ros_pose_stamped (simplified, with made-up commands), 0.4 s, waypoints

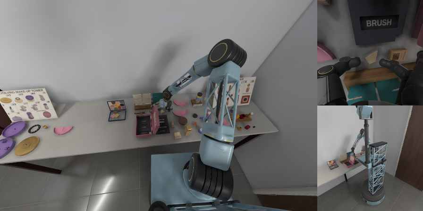R 658 124 829, 5 15 -99, 5 99 15, 48, tips 0 -37 158, 30 124 157, 0 34 161, -30 124 157. Base. Camera 16 200 1705, 63 -3 -78, -5 -100 0
pose: {position: {x: 0.6584, y: 0.1236, z: 0.8287}, orientation: {x: 0.026, y: 0.997, z: 0.074, w: 0.025}}
gripper: {position: 0.0479}
thumb: {thumb_x: 0.0000, thumb_y: -0.0368, thumb_z: 0.1584}
index: {index_x: 0.0303, index_y: 0.1245, index_z: 0.1568}
middle: {middle_x: 0.0000, middle_y: 0.0344, middle_z: 0.1606}
ring: {ring_x: -0.0303, ring_y: 0.1244, ring_z: 0.1573}
base: {forward: 0.0000, left: 0.0000, turn_left: 0.000}

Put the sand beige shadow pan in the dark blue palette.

pose: {position: {x: 0.6578, y: 0.1242, z: 0.8253}, orientation: {x: 0.026, y: 0.997, z: 0.074, w: 0.026}}
gripper: {position: 0.0430}
thumb: {thumb_x: 0.0000, thumb_y: -0.0353, thumb_z: 0.1580}
index: {index_x: 0.0303, index_y: 0.1247, index_z: 0.1566}
middle: {middle_x: 0.0000, middle_y: 0.0319, middle_z: 0.1596}
ring: {ring_x: -0.0303, ring_y: 0.1244, ring_z: 0.1574}
